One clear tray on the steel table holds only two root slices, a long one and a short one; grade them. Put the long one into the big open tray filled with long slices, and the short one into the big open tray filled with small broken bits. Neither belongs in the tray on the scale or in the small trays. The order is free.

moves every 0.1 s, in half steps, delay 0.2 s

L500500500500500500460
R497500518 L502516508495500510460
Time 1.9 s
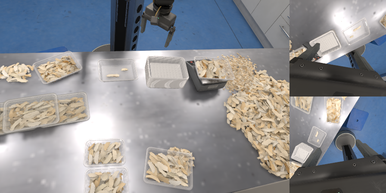C556 R440620451500600500417500556110e420544520 L533641413500600500417500556110e580558453

R493500546 L506540522485500525460
R492498561 L498564532481504537460
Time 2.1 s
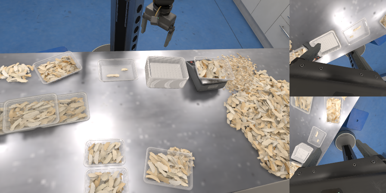C556 R439621452500600500417500556110e419543520 L533642413498600499417499556090e583560454

R496496556 L485574533482508539460e609648514
R496498540 L469584530487514536465e581638510
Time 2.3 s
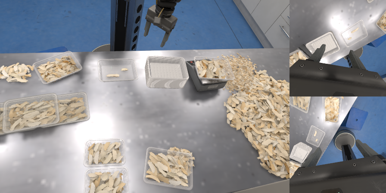C556 R438620458500600500417500556110e415541524 L534648417486599492418493557070e595572456

R494502520 L455598530494526529500e546620495
L445610533501538521500e518614472
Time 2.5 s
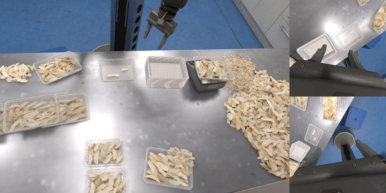C556 R439620463500600499417500556110e412539527 L531656420472595488422485561070e604587457

R497500499 L445614533505548509500e490634441
L452612533506550499500e467678422
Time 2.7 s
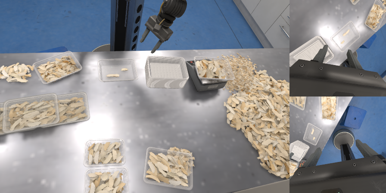C556 R438620464500600500417500556110e412539528 L526667423463593492432479570047e607598455

L461600528506544491500e444678424
R500500500 L466582521504536488500e436624436
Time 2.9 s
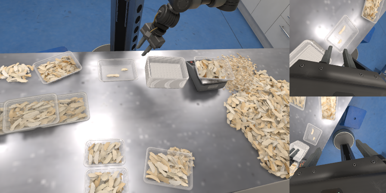C556 R438620464500600500417500556110e412539528 L520679426462593500445477581035e604615447

L470568516502530485500e438560444
L473562517499526482500e440524447
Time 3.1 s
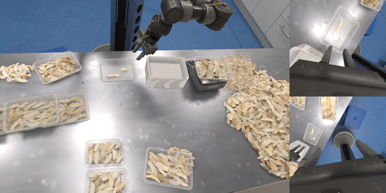C556 R438620463500600500417500556110e412539528 L517688428466594507456477587035e597629441

L474564516495522480500e435512446
L474570516494522478500e424508443
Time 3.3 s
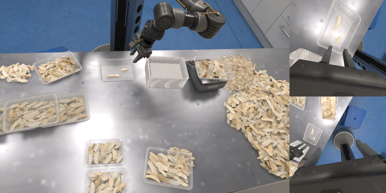C556 R438620464500600500417500556110e412539528 L514694430472596510463480591035e592632435

L473578514491520473500e405506436
L472584512486520469500e387508433
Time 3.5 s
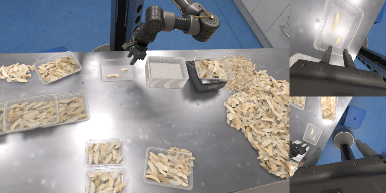C556 R438620464500600500417500556110e412539528 L511701431480598509469484594035e584633430

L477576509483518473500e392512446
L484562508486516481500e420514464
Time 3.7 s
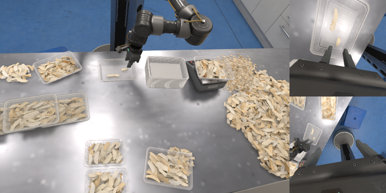C556 R438620464500600500417500556110e412539528 L508710432491599506474492596035e573634423

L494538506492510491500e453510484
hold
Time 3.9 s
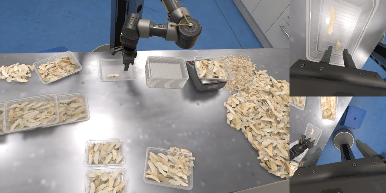C556 R437620464500600500417500556110e412538528 L506716433498600501480498598035e564635419

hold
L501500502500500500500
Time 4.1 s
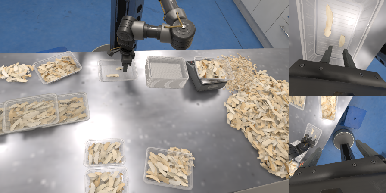C556 R438620464500600500417500556110e412539528 L506718433500600500482500598035e562635418

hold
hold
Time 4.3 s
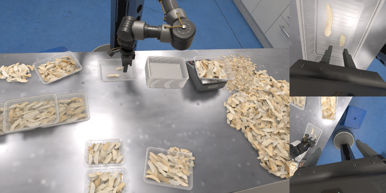C556 R438620464500600500417500556110e412539528 L506718433500600500482500598035e562635418

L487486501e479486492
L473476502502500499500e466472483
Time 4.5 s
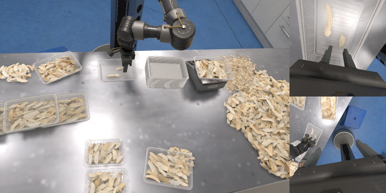C556 R438620464500600500417500556110e412539528 L506718433500600500482500598035e562635418

L463482504e453470480
R498500501 L465498505e453478484
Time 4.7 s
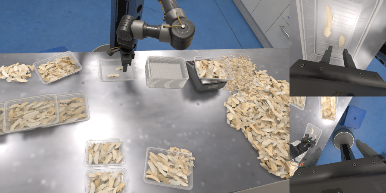C556 R438620464500600500417500556110e412539528 L504716433500600500482500598035e559633417

L478504502
hold
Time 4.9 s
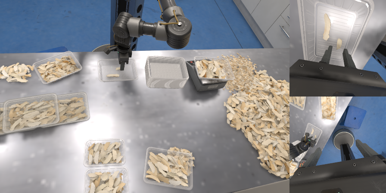C556 R438620464500600500417500556110e412539528 L500716434500600500482500598035e554631415

L500500500
hold
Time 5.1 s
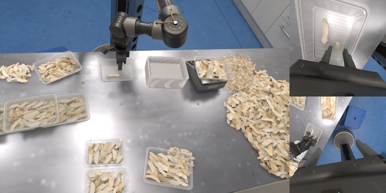C556 R438620464500600500417500556110e412539528 L499716434500600500482500598035e553630414

hold
L497502499500498500500
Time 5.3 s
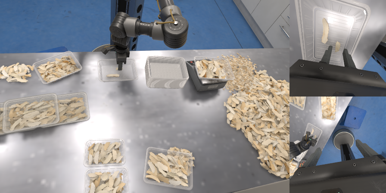C556 R438620464500600500417500556110e412539528 L499716434500600501482500598035e553630414

L497506499498494501500
L496510498498492501500e492496498
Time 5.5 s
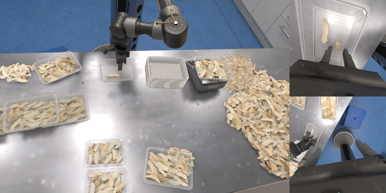C556 R438620464500600500417500556110e412539528 L499716434500600501481500598035e553630414

L497512499e489492497
L497510499500498500500e492494498
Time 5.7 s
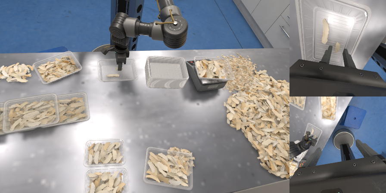C556 R438620464500600500417500556110e412539528 L499717434500600500478500598035e552630414

L501508502e493494500
L500508500e493496500
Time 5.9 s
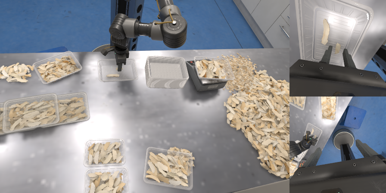C556 R438620464500600500417500556110e412539528 L498718434500600500478500597035e551629414

L500510500e495496499
L500510500e495494499
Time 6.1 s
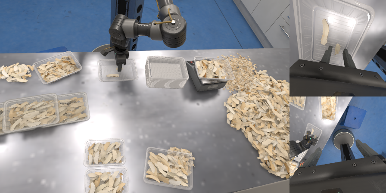C556 R438620464500600500417500556110e412539528 L499719434500600500478500597035e551629414

L500510500e496492498
L500508500e495492499
